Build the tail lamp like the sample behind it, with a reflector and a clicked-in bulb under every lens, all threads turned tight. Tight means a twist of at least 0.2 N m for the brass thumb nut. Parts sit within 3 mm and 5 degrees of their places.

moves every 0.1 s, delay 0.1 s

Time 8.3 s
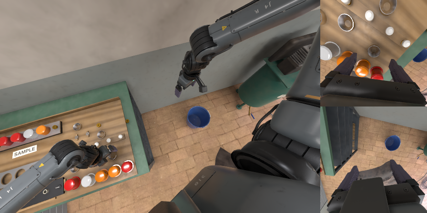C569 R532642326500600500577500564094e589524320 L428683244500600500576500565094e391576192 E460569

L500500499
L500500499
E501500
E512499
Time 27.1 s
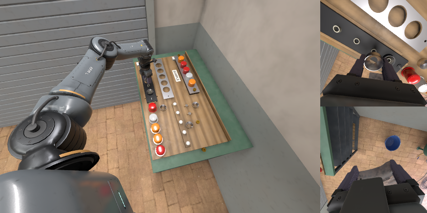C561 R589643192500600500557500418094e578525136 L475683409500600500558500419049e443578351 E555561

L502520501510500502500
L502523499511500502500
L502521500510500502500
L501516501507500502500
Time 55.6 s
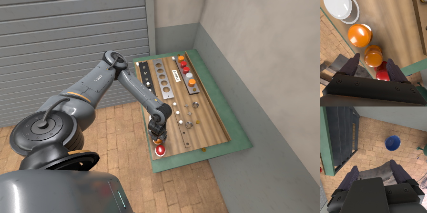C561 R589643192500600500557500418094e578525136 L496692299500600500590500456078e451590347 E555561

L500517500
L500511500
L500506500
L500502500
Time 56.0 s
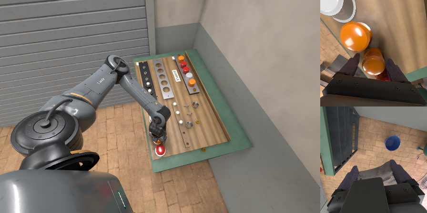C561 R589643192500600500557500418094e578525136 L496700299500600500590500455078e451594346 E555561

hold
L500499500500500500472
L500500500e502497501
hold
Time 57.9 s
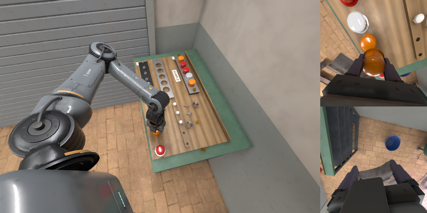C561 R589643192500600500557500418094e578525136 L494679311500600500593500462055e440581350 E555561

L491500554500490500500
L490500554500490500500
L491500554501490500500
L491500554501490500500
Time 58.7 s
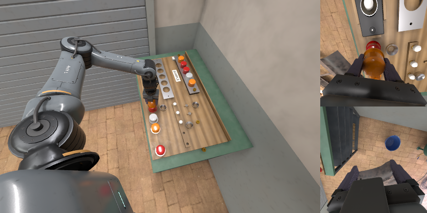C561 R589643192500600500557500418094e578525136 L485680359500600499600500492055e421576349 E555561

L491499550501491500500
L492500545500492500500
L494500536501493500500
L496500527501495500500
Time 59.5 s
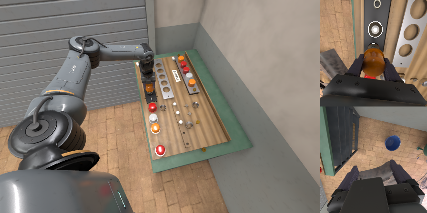C561 R589643192500600500557500418094e578525136 L480679390500600500599500512055e428576350 E555561

hold
L500500500500499500500
hold
hold
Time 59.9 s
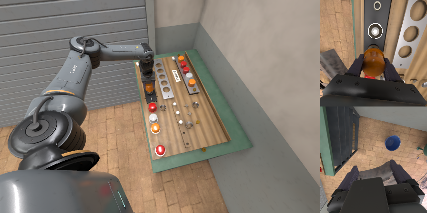C561 R589643192500600500557500418094e578525136 L480680391500600500599500513055e428576350 E555561

hold
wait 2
L499509500503500501500
L499519501506500502500
L500523500507500501500
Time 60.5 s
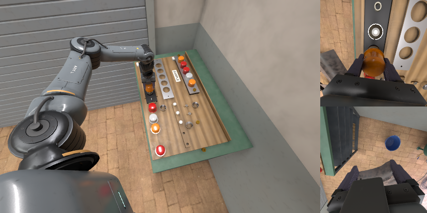C561 R589643192500600500557500418094e578525136 L479682391499600503599501513055e429577350 E555561

L500521501507500501500
L500516501505500501500
L500512500
L500508500501500500500
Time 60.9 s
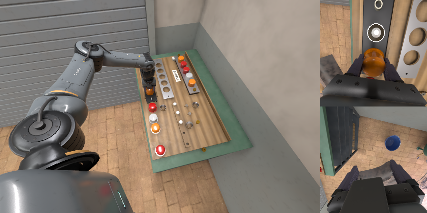C561 R589643192500600500557500418094e578525136 L479691391497599511599501513055e430580350 E555561

L500506500
L500503501
L499502502
L499502502497500499500
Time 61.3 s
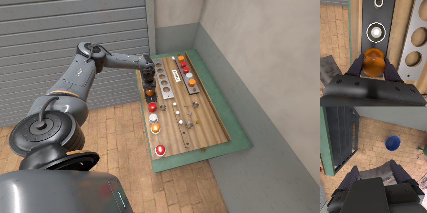C561 R589643192500600500557500418094e578525136 L479693391497599512599501513055e431582350 E555561

L500503501495500499500
L501504501495500499500
L501506500495500499500
L499507500495500499500
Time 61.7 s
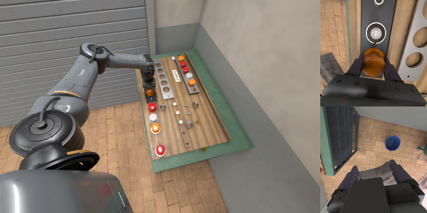C561 R589643192500600500557500418094e578525136 L479695392499600505599500513055e433583349 E555561

L500506500496501499500
hold
hold
hold
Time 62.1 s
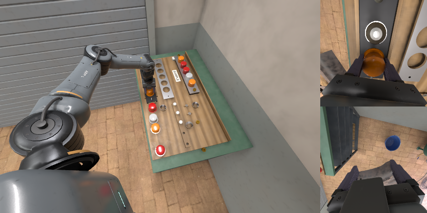C561 R589643192500600500557500418094e578525136 L479697392500600500599500512055e436585349 E555561

L499501500500500500513
hold
hold
hold
hold
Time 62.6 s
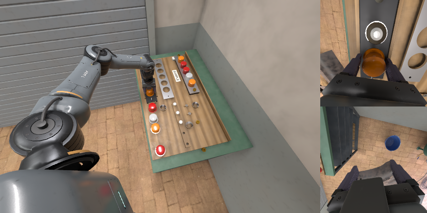C561 R589643192500600500557500418094e578525136 L479697392500600500599500512068e436585349 E555561

hold
L501492499
L501479495
L502472486500500500509e483481502
L504472471
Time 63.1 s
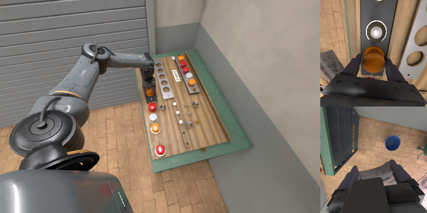C561 R589643192500600500557500418094e578525136 L479693391500600501599500513068e433582350 E555561

L507479458
L507488452
L507495450
L508499450
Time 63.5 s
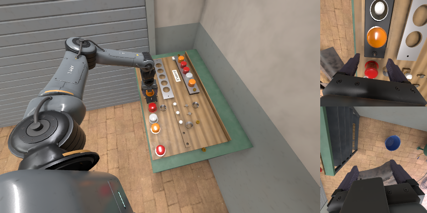C561 R589643192500600500557500418094e578525136 L482683374500600501599500512077e424576349 E555561

L508501449499499500500
L507501449
L507502453
L506505458
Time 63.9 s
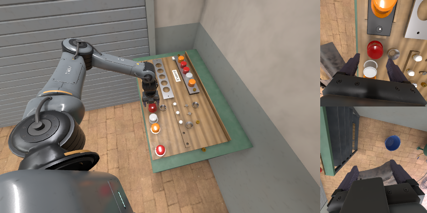C561 R589643192500600500557500418094e578525136 L485683352500600501599500513077e421577349 E555561

L505507467
L504509477e510502502
L503509486e510503501
L501508493e504504500
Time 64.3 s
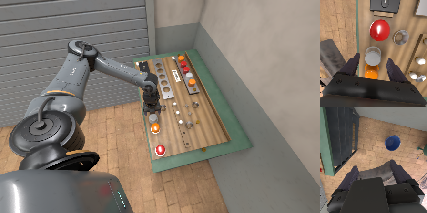C561 R589643192500600500557500418094e578525136 L487686337500600500599500513077e425579349 E555561

L500506498
R500501500 L500502500
L500500500
hold
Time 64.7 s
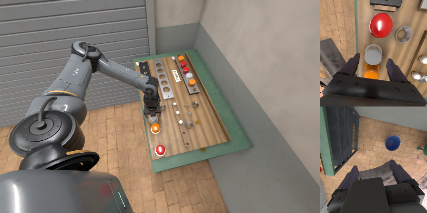C561 R589643192500600500557500418094e578525137 L488688335500600500599500513077e427581349 E555561

hold
hold
L500508500
L500517500
L500522499
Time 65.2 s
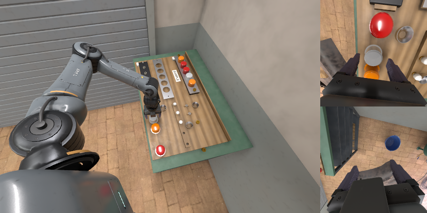C561 R589643192500600500557500418094e578525136 L488691335500600500599500513077e427581349 E555561

L500521500
L500516500
L500511500
hold
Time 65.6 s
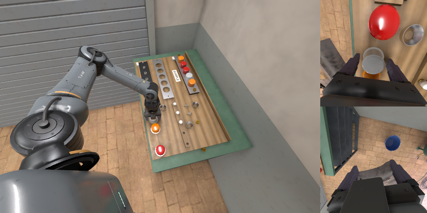C561 R589643192500600500557500418094e578525137 L488699335500600500599500513077e430585349 E555561

L500501500
L500500501
L500500501500500500472
L500500500
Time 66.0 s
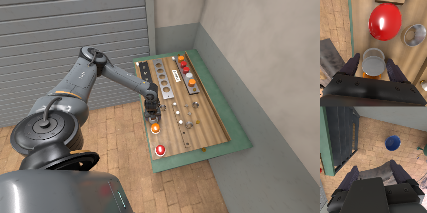C561 R589643192500600500557500418094e578525136 L488700335500600500599500513077e430586349 E555561

hold
hold
hold
hold
hold
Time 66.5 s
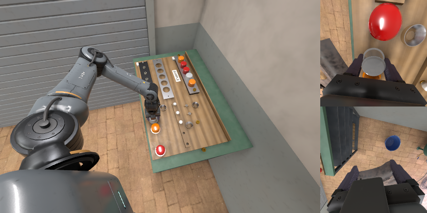C561 R589643192500600500557500418094e578525137 L488700335500600500599500513055e430586349 E555561

hold
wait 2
L500485502
L499469505
L497460517
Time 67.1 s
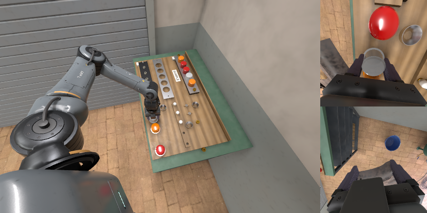C561 R589643192500600500557500418094e578525137 L488695335500600500599500513055e429585349 E555561

L495460528
L494470539
L492483548
L491492552e496492500
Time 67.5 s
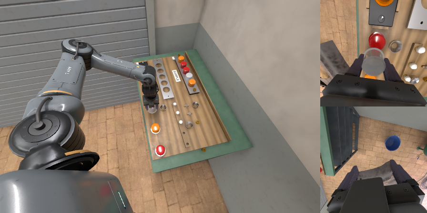C561 R589643192500600500557500418094e578525136 L485681349500600500599500513055e421577348 E555561

L491497554e501494501
L492500554
L491501553
L491500553
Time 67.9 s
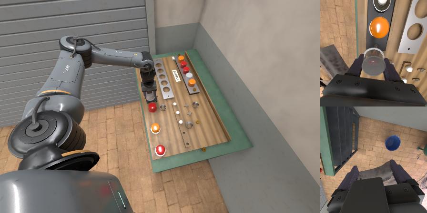C561 R589643192500600500557500418094e578525136 L481679373500600499599500513055e421575349 E555561

L491500553
L492500550
L492500546501501500500
L494500537
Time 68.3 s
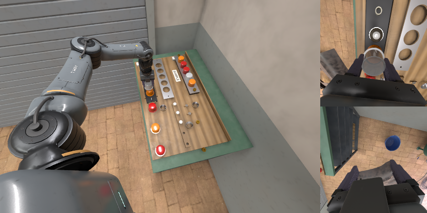C561 R589643192500600500557500418094e578525136 L478679396500600499599500513055e429577350 E555561

L496500527
L497500518
L498500511
L499500506
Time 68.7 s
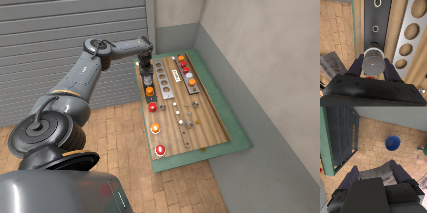C561 R589643192500600500557500418094e578525136 L476679407500600500599500512055e439579350 E555561

L499500503
L500500502
hold
hold
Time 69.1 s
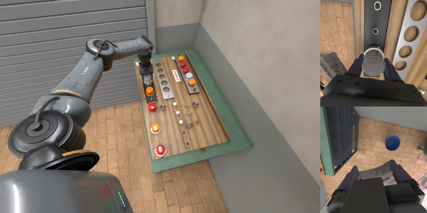C561 R589643192500600500557500418094e578525136 L475679408500600500599500512055e441579350 E555561

hold
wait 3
L500509500503500501500
L500519500506500501500
L499523499507500501500
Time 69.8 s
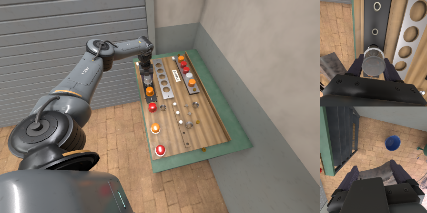C561 R589643192500600500557500418094e578525136 L475681409499600502599500512055e440580350 E555561

L499521500506500501500
L500516501504500501500
L501512500503500501500
L500508500
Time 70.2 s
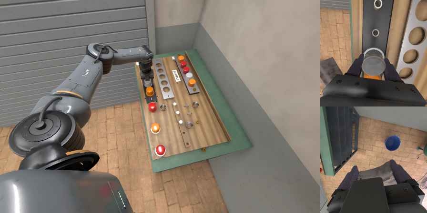C561 R589643192500600500557500418094e578525136 L475690408498599510599501512055e439583350 E555561

L500506500
L500503501
L499502502
L499502502497500499500
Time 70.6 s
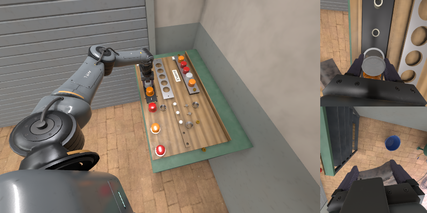C561 R589643192500600500557500418094e578525136 L475693408497599512599501513055e440585349 E555561

L500503501495500499500
L500505501495500499500
L500506500495500499500
L499507500495500499500
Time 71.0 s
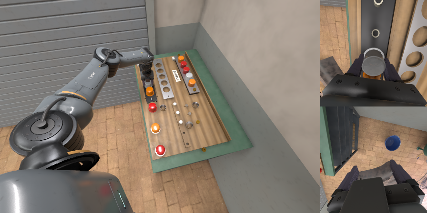C561 R589643192500600500557500418094e578525136 L475694409499600506599501512055e445587349 E555561

L500506500496500499500
hold
hold
L500501500
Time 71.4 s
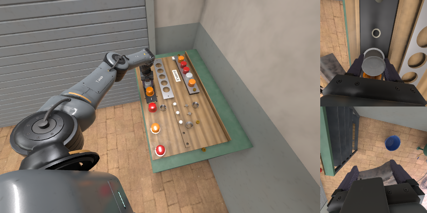C561 R589643192500600500557500418094e578525136 L475696409500600500599500512055e452591347 E555561

hold
L500501500500500500513
hold
hold
hold
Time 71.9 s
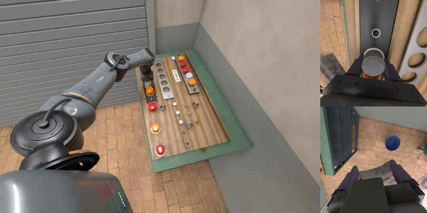C561 R589643192500600500557500418094e578525136 L475696409500600500599500512055e452591347 E555561

hold
hold
L500498500
L500487500
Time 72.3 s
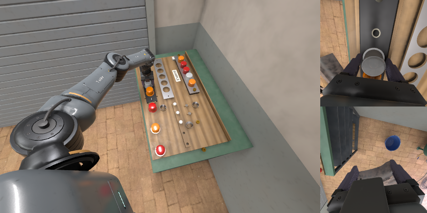C561 R589643192500600500557500418094e578525136 L475697409500600500599500512068e452591347 E555561

L500475500
L500469501
L500470500e485477506
L500482500
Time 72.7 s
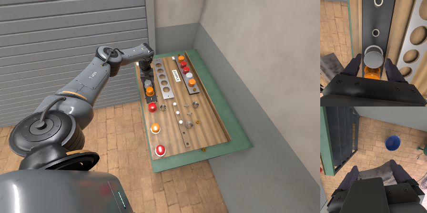C561 R589643192500600500557500418094e578525136 L475687409500600501599500512068e445585349 E555561

L500495500
hold
hold
B501500499
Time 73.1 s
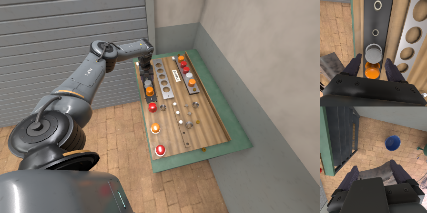C561 R589643192500600500557500418094e578525136 L475683409500600500599500512068e443581350 E555561

B508498494
B520494485
B533488476
B544484469
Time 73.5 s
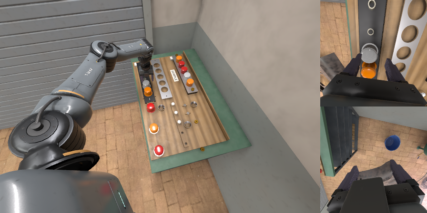C561 R591643192500600500556500417094e580524136 L479683410500600500599500512068e447581351 E556561

B551482464
B555483461
B554484461
B549485465
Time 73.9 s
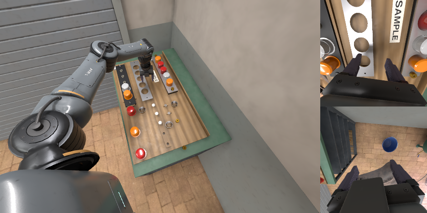C561 R590642191500600500555500416094e578523136 L481682411500600500599500510068e448579352 E555561

L498500499 B541488472
B529492480
B515496489
hold
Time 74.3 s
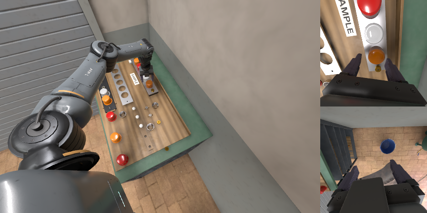C561 R591646191500600500557500418094e579528136 L478685409500600500599500512068e445584350 E555561

hold
hold
hold
hold
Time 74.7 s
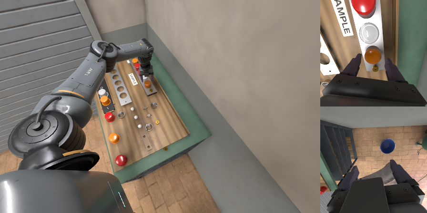C561 R590646190500600500557500418094e579527134 L476686406500600500599500513068e444583348 E555561

hold
L484500499500498500526
L468500498500497500500
L454500497500496500500
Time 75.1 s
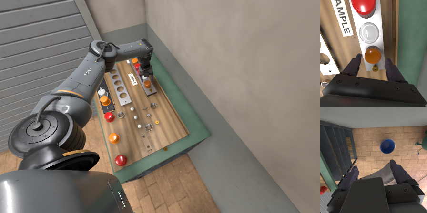C561 R591646190500600500557500418094e579527134 L474686406500600500599500514068e442583348 E555561

L449500496500495500500
L447500496500494500500
L447500496500494500500
L447500496500494500500
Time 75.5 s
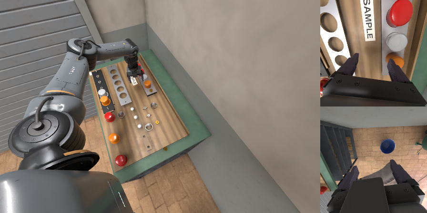C561 R590646190500600500557500418094e579527134 L452686405500600500598500521091e423580346 E555561

L446500496500494500500
L446500496500494500500
L447500496500495500500
L447500496500495500500
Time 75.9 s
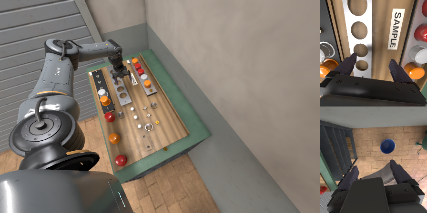C561 R590646190500600500557500418094e579527134 L428686403500600500595500530094e408578342 E555561

L447500497500494500500
L446500496500494500500
L447501496500495500500
L451504496500495500500
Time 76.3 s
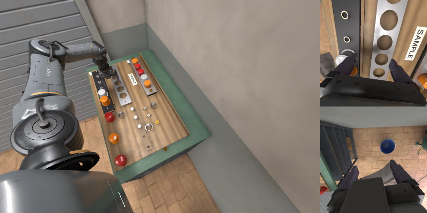C561 R591646190500600500557500418094e579527134 L404686401500600500592500538094e399576337 E555561

L456507497500495500500
L466509498
L477511499
L488511499500500500500
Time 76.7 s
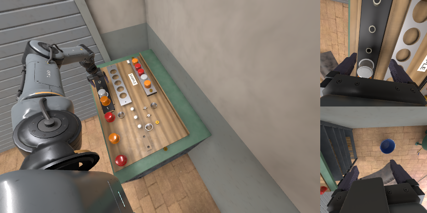C561 R590646190500600500557500418094e579527134 L384688400500600500590500544094e397576336 E555561

L494509499
L498506500
L499504501
L500502501
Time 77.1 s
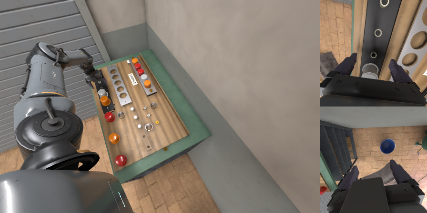C561 R591646190500600500557500418094e579527134 L381692399500600500590500544094e399579337 E555561

hold
hold
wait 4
L499500500
hold
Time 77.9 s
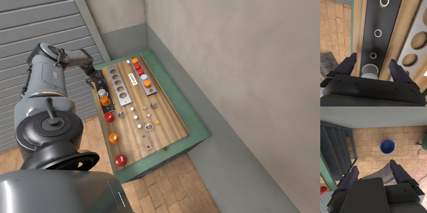C561 R591646190500600500557500418094e579527134 L381693399500600500590500544094e399579337 E555561

L499500500
hold
hold
L500509500
L500518500
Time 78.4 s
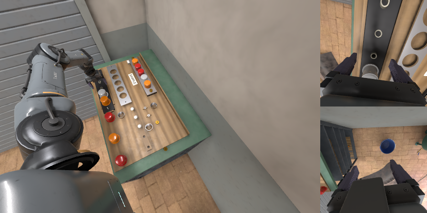C561 R591646190500600500557500418094e579527134 L380693399500600500590500544094e399579337 E555561

L500521499
L499520499
L499515500
L500510500
